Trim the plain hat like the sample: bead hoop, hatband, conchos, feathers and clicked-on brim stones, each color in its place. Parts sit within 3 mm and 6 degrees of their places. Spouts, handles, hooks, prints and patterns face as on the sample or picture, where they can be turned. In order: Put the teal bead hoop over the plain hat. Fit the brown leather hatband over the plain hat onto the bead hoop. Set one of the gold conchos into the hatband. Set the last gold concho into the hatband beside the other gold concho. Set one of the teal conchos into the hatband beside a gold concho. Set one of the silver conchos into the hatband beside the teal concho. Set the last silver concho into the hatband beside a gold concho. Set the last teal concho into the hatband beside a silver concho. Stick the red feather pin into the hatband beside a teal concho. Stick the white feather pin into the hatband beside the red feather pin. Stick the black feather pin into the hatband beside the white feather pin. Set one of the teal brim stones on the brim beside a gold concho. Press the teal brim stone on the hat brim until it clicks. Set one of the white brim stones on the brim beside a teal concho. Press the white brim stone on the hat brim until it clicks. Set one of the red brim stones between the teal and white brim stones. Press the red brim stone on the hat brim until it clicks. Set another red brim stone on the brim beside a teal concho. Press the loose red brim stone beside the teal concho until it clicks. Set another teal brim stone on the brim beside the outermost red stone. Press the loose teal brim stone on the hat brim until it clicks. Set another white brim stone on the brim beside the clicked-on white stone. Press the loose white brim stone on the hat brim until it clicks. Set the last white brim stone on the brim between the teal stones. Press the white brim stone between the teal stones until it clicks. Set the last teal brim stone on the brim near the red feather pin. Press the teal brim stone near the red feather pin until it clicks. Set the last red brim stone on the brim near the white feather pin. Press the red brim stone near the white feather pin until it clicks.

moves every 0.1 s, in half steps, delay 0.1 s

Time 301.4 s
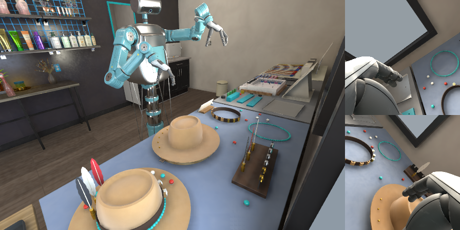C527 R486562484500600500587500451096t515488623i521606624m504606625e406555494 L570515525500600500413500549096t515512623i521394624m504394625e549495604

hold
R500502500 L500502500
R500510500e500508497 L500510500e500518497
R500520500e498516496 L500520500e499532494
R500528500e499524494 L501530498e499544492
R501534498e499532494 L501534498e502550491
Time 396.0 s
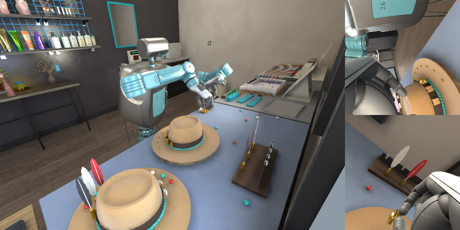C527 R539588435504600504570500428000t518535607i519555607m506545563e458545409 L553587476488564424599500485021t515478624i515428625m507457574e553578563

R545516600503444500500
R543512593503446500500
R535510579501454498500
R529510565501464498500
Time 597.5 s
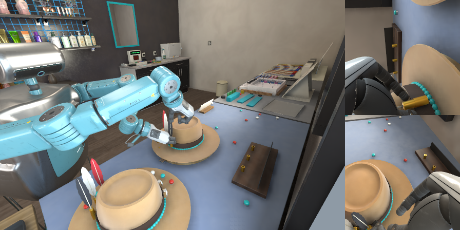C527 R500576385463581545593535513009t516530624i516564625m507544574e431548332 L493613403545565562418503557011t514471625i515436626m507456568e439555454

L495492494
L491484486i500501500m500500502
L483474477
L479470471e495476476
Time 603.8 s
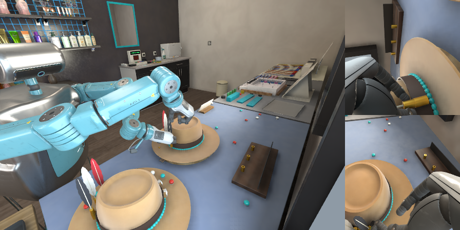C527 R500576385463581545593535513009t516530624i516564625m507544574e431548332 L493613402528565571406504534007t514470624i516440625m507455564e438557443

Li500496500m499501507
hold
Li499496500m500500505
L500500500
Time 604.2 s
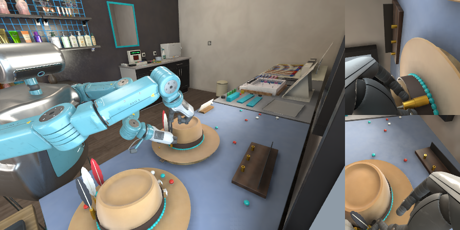C527 R500576385463581545593535513009t516530624i516564625m507544574e431548332 L493613402528565571406504534008t515470624i516437625m506457572e438557443

L498494493
L493484482m500500501e498504489
L489476472i500501500e498510483
L487472468i500502500e497512478
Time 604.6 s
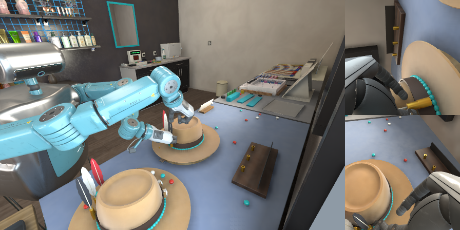C527 R500576385463581545593535513009t516530624i516564625m507544574e431548332 L492610400528565571406504533010t515470624i515434625m507457574e438557442

L489474472e497508478
L493482480e498506483
L496490489e499504492
hold
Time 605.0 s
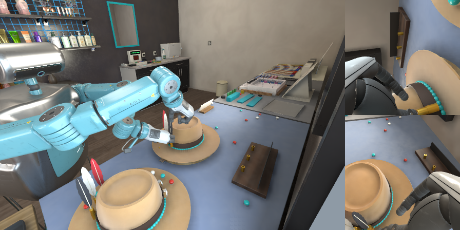C527 R500576385463581545593535513009t516530624i516564625m507544574e431548332 L490606394528565571406504533009t515470624i515436625m507457574e437559438

hold
hold
hold
hold
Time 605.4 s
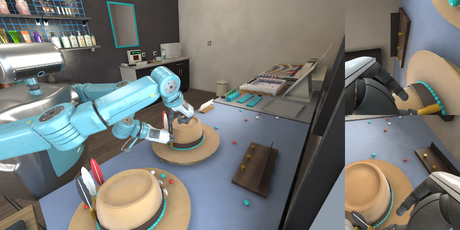C527 R500576385463581545593535513009t516530624i516564625m507544574e431548332 L489605394528565571406504533009t515470624i515436625m507457574e437559438

hold
hold
Lt500501501i500498501m499500501
Lt500510502i500488502m499500511
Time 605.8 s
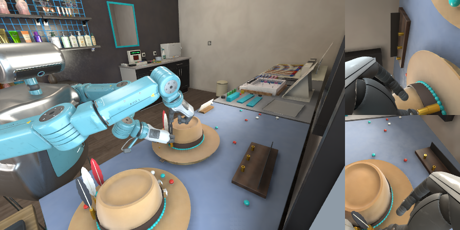C527 R500576385463581545593535513009t516530624i516564625m507544574e431548332 L489605394528565571406504533009t515470624i515436625m507457574e437559438

Lt500525502i503474502m498485535
Lt500535499i507467499m498463546
Lt500531497i506474497m499443536
Lt500519496i506484496m502457515
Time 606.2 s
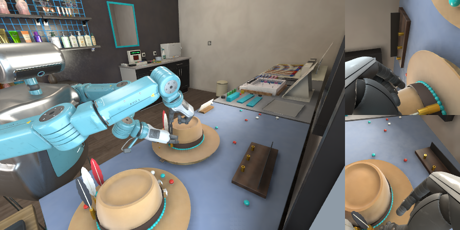C527 R500576385463581545593535513009t516530624i516564625m507544574e431548332 L490605394528565571406504533065t515499626i520405627m504433618e437559438

Li503493498m502474502
Lt500503499m502488499
hold
hold
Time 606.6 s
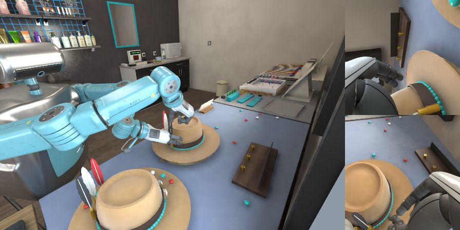C527 R500576385463581545593535513009t516530624i516564625m507544574e431548332 L490605394528565571406504533096t515512623i524394624m506395625e437559438

Lm500499500
hold
R498500496 Lt500491501i500508501m500505500
R491498483500498497500 Lt500485501i500514501m500510500
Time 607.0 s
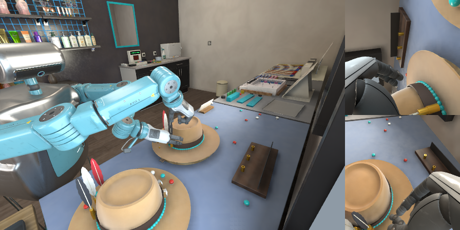C527 R500576385463581545593535513009t516530624i516564625m507544574e431548332 L490605394528565571406504533096t515512623i524395624m507394625e437559438

R482494464499496494500 Lt500484501i500515501m500512500
R472490441500494490500 Lt500487500i500513500m500512500
R461488423500494487500e469506379 Lt500487500i500512500m500512500
R451486402501492483500 Lt500487500i500512500m500512500
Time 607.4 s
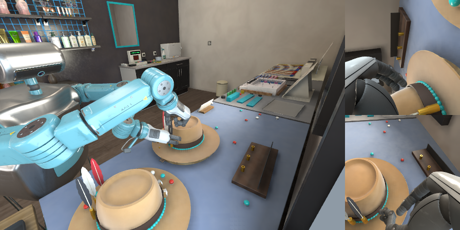C527 R496575376467583544594530515009t516530624i516564625m507544574e429550319 L490605394528565571406504533067t515493624i524414625m506409625e437559438

R446484396501490483500 L501496498t500488500i500512500m500512500
R450484404499490484500 L501484496496500502500t500490500i500512500m500512500e499502504
R458488423500492487500 L502470491491502506500t500491500i500507500m500512500e501502508
R471492445499494492500 L505452486486506509500t500493500i500505500m500511500
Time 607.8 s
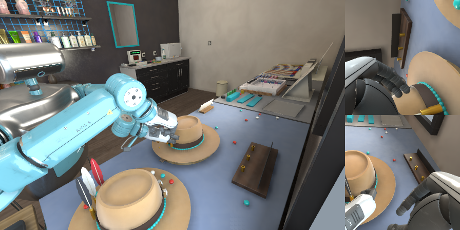C527 R485572355475587542596518521009t516530624i516564625m507544574e419552294 L490603394527567569406504534038t515479624i524429625m506424625e438560439

R483496467499496494500 L509432479480508513500t500498500i500503500m500505500
R494498485 L509410472474508518500i500501500m500501500e495446506
L510398467470510523500t500497499i500503499m500502499e490436500
R500500500 L511394466470510523500t500498500i500501500m500502500e483426492
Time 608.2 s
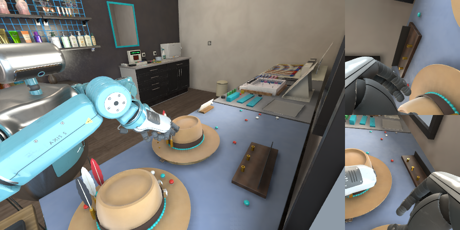C527 R482571349478588541596514523009t516530624i516564625m507544574e413553286 L491588388523580556408499538029t515475624i524432625m506431625e437553441

L511402468471510521500t500497500i500502500m500502500e482434484
L509416472475508519500t501493498i500504499m500503499e477440480
R500498500 L507432478481506515500t500501500i500499500m500499500
L504452485486504509500t500502501i500498501m500499501
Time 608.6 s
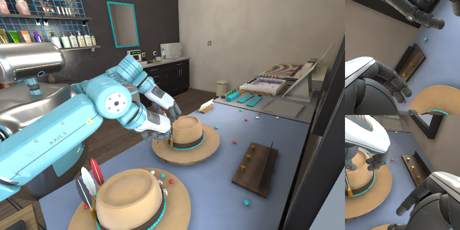C527 R482571349477588541596514523009t516530624i516564625m507544574e413553286 L493569381512591539411493545020t516470623i524436625m506435624e433539437

L504472491491502506500i500498501
hold
L501496498
hold
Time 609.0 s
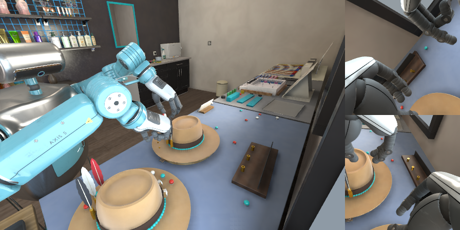C527 R482571349477588541596514523009t516530624i516564625m507544574e413553286 L493563379509594533412492547025t515473625i524433626m506433626e431536434

hold
B501501500
B505505500
B512513500
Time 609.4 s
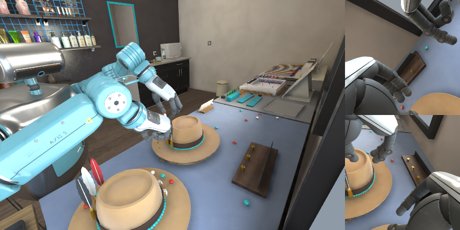C527 R482571349477588541596514523009t516530624i516564625m507544574e413553286 L493563379510594533412492547025t515473625i524433626m506433626e431536434

B520521500
B528528500
B534534500
B538538500
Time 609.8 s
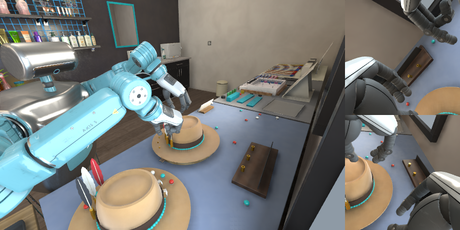C527 R493571359477588541596514523009t516530624i516564625m507544574e422553294 L504563389510594533412492547025t515473625i524433626m506433626e440536442

B541542500
B544545500
B545546500
B545546501
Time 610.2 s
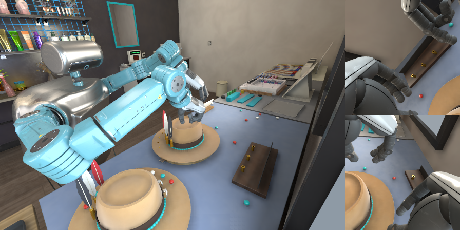C527 R513571377477588541596514523009t516530624i516564625m507544574e441553312 L524563407509594533412492547025t515473625i524433626m506433626e459536459

B543544501
B540541500
B536536500
B531531500
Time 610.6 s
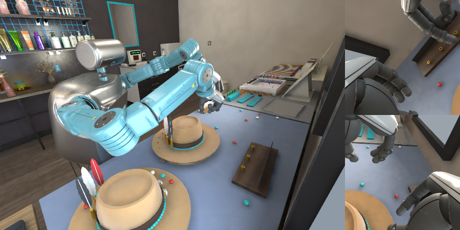C527 R534571395477588541596514523009t516530624i516564625m507544574e462553331 L545563426509594533412492547025t515473625i524433626m506433626e480536478

B525525500
B518518500
B510511500
hold
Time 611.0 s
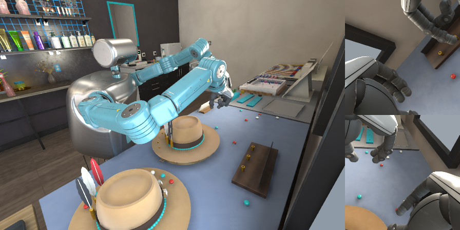C527 R545571405477588541596514523009t516530624i516564625m507544574e475553342 L556563435509594533412492547025t515473625i524433626m506433626e492536489

hold
hold
hold
hold
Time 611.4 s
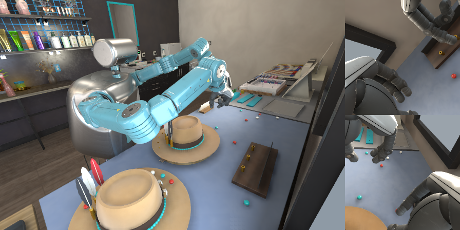C527 R544571405477588541596514523009t516530624i516564625m507544574e475553343 L555563435509594533412492547025t515473625i524433626m506433626e493536490

hold
hold
R496498489500500497500 L501514506497502500500
R489498479501498496500 L503530512494504501500e515508537
R481496463499496494500 L506548522493506502500
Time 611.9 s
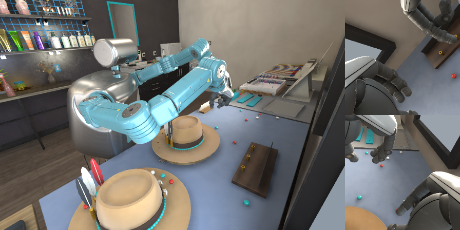C527 R544571404478588541596514523009t516530624i516564625m507544574e475553342 L555564436509594533412493547025t515473625i524433626m506433626e494537491

R474492448500496493500 L508566529489508504500
R467490435500496490500 L512586537484510505500
R463490429500496487500 L513600545482514507500
R467492435501496488500 L514608548482514507500
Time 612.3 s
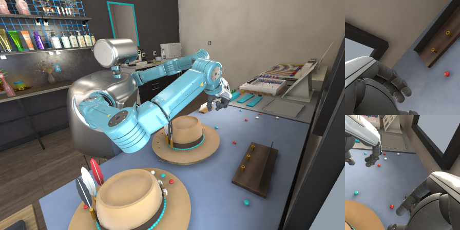C527 R539570394482590541596508525009t516530624i516564625m507544574e467555334 L557578441509597525415495553025t515473625i524433626m506433626e499544506

R472492444502496491500 L514612548481514508500
R480494460499496494500 L514610548481514508500e498572572
R487496475500498497500 L515606547484514508500e491564561
R492498487 L513592540487512508500
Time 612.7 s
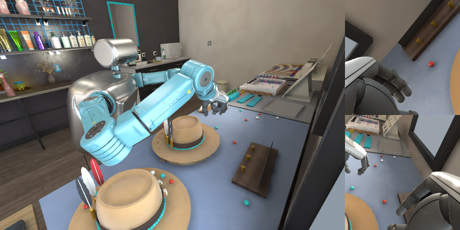C527 R533568382488591541596500528009t516530624i516564625m507544574e457557327 L560602451505599511421498562025t515473625i524433626m506433626e501561523

R499500494500500500500 L509574532488510506500
L507552523491508506500
L505534516495506504500
L502516507
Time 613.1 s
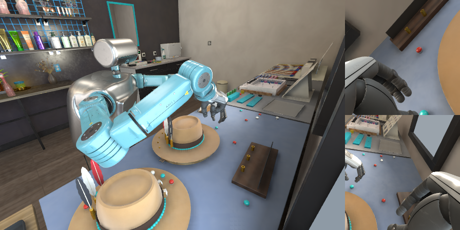C527 R532568380488591541596500528009t516530624i516564625m507544574e456557326 L562618458501600502427500568025t515473625i524433626m506433626e499571530

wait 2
L500500500
hold
L500506500
L500518500
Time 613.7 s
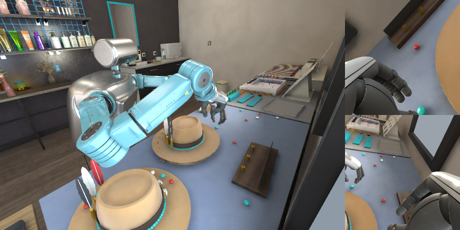C527 R532568380488591541596500528009t516530624i516564625m507544574e456557326 L562620459501600501428500569025t515473625i524433626m506433626e498573531

L500530500497500500500
L499538502
L499536502
L499528502
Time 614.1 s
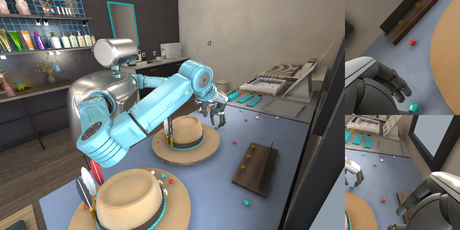C527 R532568380488591541596500528009t516530624i516564625m507544574e456557326 L562627459500600499427501569025t515473625i524433626m506433626e498576531

L498518499
hold
L500502500
hold
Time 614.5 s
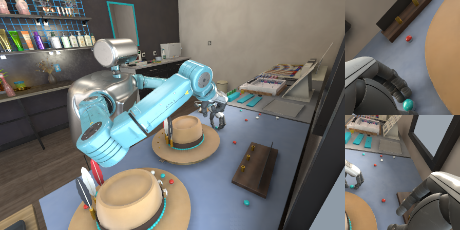C527 R532568380488591541596500528009t516530624i516564625m507544574e456557326 L562630459500600499428501569025t515473625i524433626m506433626e498578531

hold
Lt500494500i500506500m500506500
hold
Lt500494500i500506500m500506500
Lt500494500i500506500m500506500
Lt500497500i500506500m500506500
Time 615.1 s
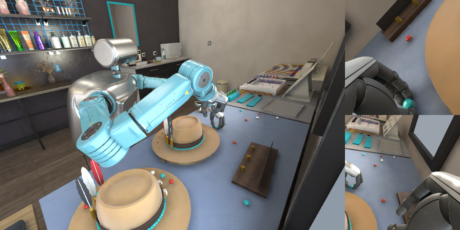C527 R532568380488591541596500528009t516530624i516564625m507544574e456557326 L562630459500600499427501569014t515468625i524439626m506439626e498578531

Lt500496499i500502499m500502499
Lt500491497i499503498m500503497
Lt501485495i499505498m499505497
Lt501485495i499506498m499506497
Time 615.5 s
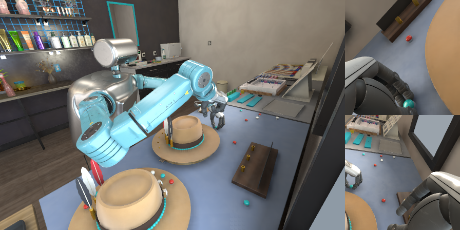C527 R532568380488591541596500528009t516530624i516564625m507544574e456557326 L562630459500600499427501569012t515467625i524441626m507441626e498578531

Li499508497m499507497
L500492500
L500476500
L496450499500502500500e504470505
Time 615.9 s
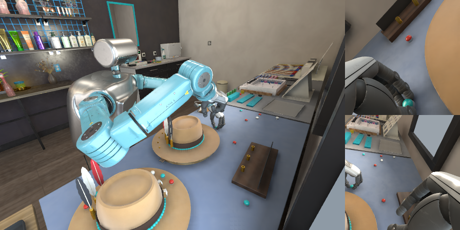C527 R532568380488591541596500528009t516530624i516564625m507544574e456557326 L562630459500600500428501569009t515466624i525442625m506441625e498578531

L488428499500506500500e504458511
L481408498500512500500
L471392498502518501500
L457386497500526503500
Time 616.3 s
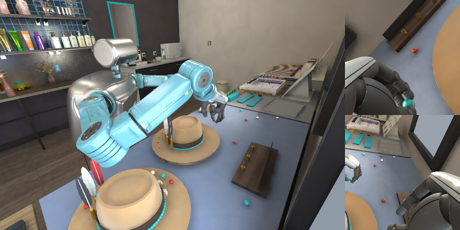C527 R532568380488591541596500528009t516530624i516564625m507544574e456557326 L560615459501600500431501572009t515466624i525442625m506441625e498570533

L438394496499536502500
L424414497500546500500
L411440498500552500500e491478526
L405464496500556503500e490490523
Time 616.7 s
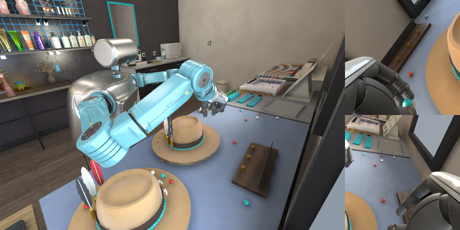C527 R532568380488591541596500528009t516530624i516564625m507544574e456557326 L548593458501600500451501587009t515466624i525442625m506441625e497562537

L404482495500558503500e493502515
L405496496499558502500e495512514
L405510496500558500500
L404524495502558501500
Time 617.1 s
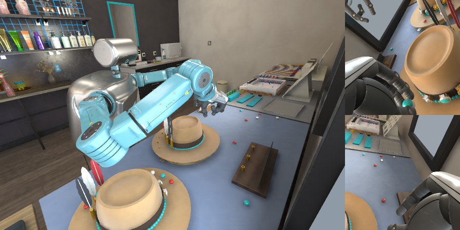C527 R532568380488591541596500528009t516530624i516564625m507544574e456557326 L527588457500600499490501600009t515466624i525442625m506441625e495561542

L404540495500556503500
L411556495500554503500
L420574497500550503500
L432580496500540503500e496544499
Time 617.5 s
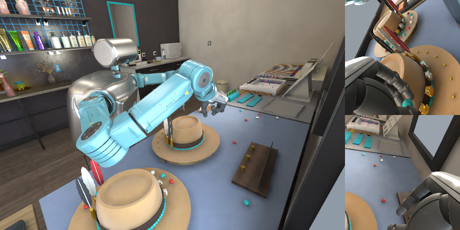C527 R532568380488591541596500528009t516530624i516564625m507544574e456557326 L507595457500600500531500595009t515466624i525442625m506441625e495568542

L450576497500530500500t503487496i498507498e494538501
L466562499500520500500e496532499
L478546499500512500500e496526499
L490528500500506500500e497514498
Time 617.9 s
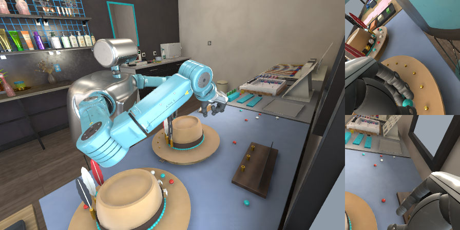C527 R532568380488591541596500528009t516530624i516564625m507544574e456557326 L496611456500600500553500585009t516466624i524442626m506441625e494577542

L496512499t501488497m501506498
Lt501490497i498506498m501505498
hold
hold
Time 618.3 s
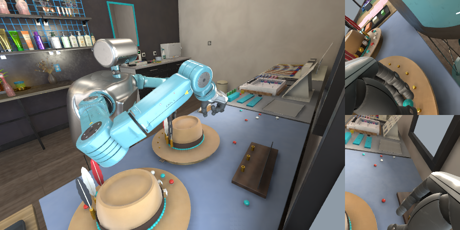C527 R532568380488591541596500528009t516530624i516564625m507544574e456557326 L494615456500600500555500584010t516466625i524442626m507441625e493579542

L500510500m499504498
L500522500
L502524501
L502520501
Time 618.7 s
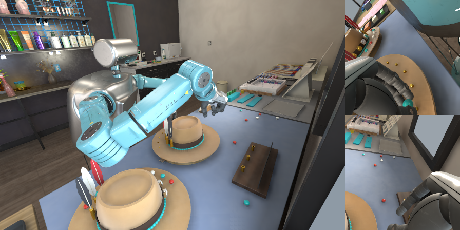C527 R532568380488591541596500528009t516530624i516564625m507544574e456557326 L494618456500600500555500584010t516466625i524442626m506441625e493580542

L500516500
L500514500
hold
hold
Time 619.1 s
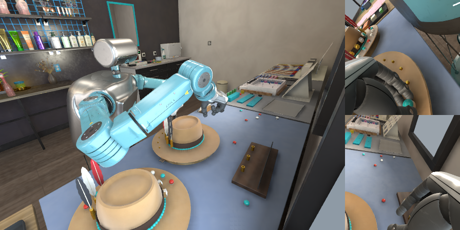C527 R532568380488591541596500528009t516530624i516564625m507544574e456557326 L494621456500600500555500584010t516466625i524442626m506441625e492582542

hold
Lt500490497
Lt500495498i499503499m500502499
Lt501500500i500500501m500501500
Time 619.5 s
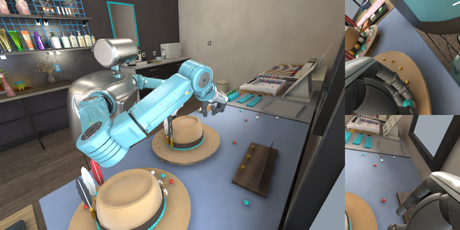C527 R532568380488591541596500528009t516530624i516564625m507544574e456557326 L494621456500600500555500584010t516466625i524442626m506441625e492582542

Lt500501500i500499500m500499500
Lt500501500i500499500m500498500
Lt500502500i500498499m500497500
Lt500503500i500497500m500497500
